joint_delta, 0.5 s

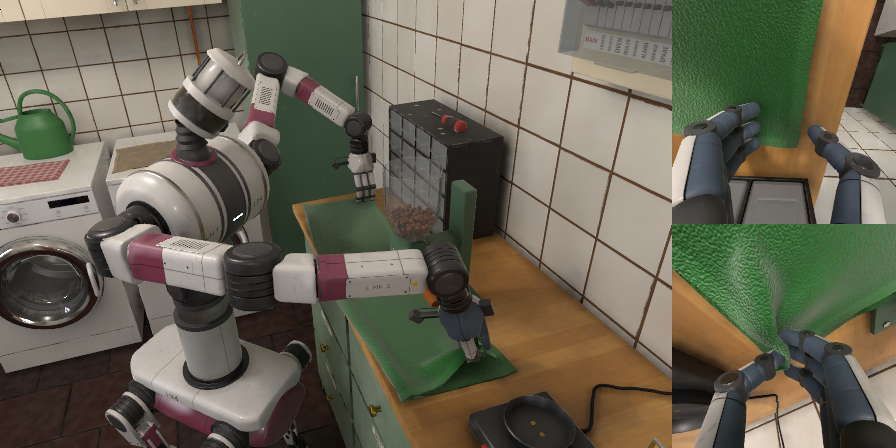R joints 108 5 79 39 -71 -67 -77, 780 -19 936, 22 30 -93, -34 92 21, 3, tips 0 -7 143, 23 6 145, 0 13 147, -23 5 145. L joints 52 132 114 126 -72 -59 -51, 254 564 916, 0 0 -100, -69 72 0, 55, tips 0 37 145, 23 -36 147, 0 -35 147, -23 -35 147. Torso joints 153. Camera 920 -774 1640, -43 76 -49, 88 47 -6

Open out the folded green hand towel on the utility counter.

R500500500500500500500497t500509496i500497499m500490497r500498499 L503488479493496516494501t500501500m500499500r500500500
